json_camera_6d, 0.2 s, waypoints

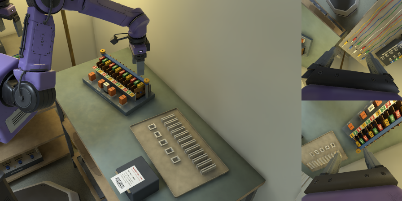R -51 -139 1279, 0 72 69, -26 -67 69, 70. L -630 -316 1412, 0 72 69, -92 -28 29, 94. Base. Camera 1018, 0 -72 -69
{"right": {"position": [-0.051, -0.139, 1.279], "rotation": [-0.965, 0.181, -0.190, -0.262, -0.671, 0.694], "gripper": 0.070}, "left": {"position": [-0.630, -0.316, 1.412], "rotation": [-0.403, 0.633, -0.661, -0.915, -0.281, 0.289], "gripper": 0.094}, "base": [0.000, 0.000, 0.000]}

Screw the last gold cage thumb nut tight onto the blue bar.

{"done": true}
